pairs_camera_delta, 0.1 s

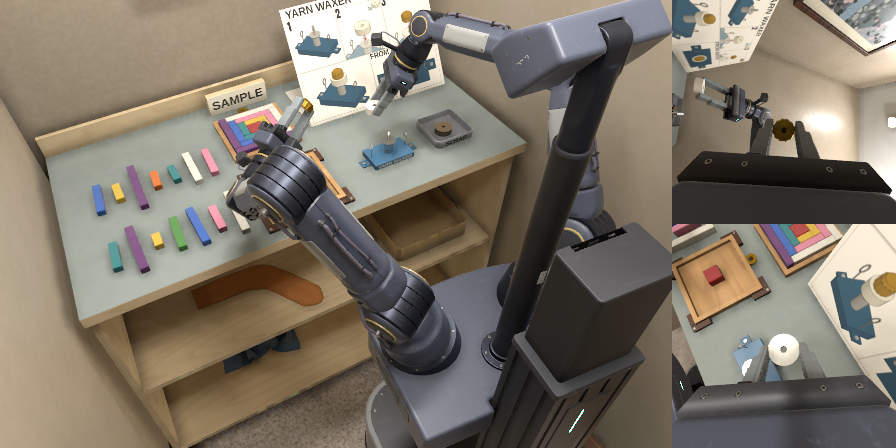R 100 -293 1339, -46 62 63, -4 -73 69, 41. L -69 -240 1138, 48 -86 19, -46 -43 -78, 30. Camera 1742, -5 -68 -73

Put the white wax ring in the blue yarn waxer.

R: position x=+19 y=+24 z=-33 rotation rx=+0.2 ry=+4.1 rz=+4.2 grip=-6 | L: position x=+0 y=+0 z=+0 rotation rx=+0.0 ry=+0.0 rz=-0.1 grip=-10
